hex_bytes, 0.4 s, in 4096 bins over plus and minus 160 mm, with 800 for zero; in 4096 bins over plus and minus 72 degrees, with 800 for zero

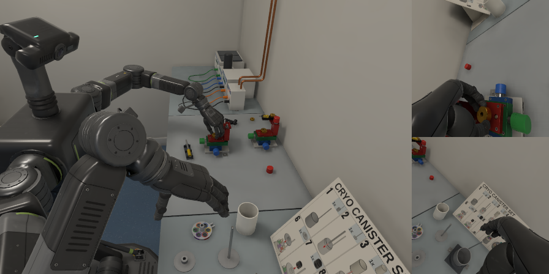R -25 388 318, 0 100 0, 96 0 27, 96, tips 15 -12 123, 21 106 124, 4 106 125, -13 107 122, -28 104 102. L 51 663 982, 17 97 18, -71 -1 71, 22, tips 15 -30 123, 24 -67 125, 6 -68 125, -10 -40 64, -21 -39 57. Base. Camera 746, 1 57 82, 100 -2 0

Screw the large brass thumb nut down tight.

8008008008008008000008008008008008008008008008008008008008008008007F880180B8C5802B22EC17F987C8318077C28188047C78148018037DE7FE7FF7E0800800800
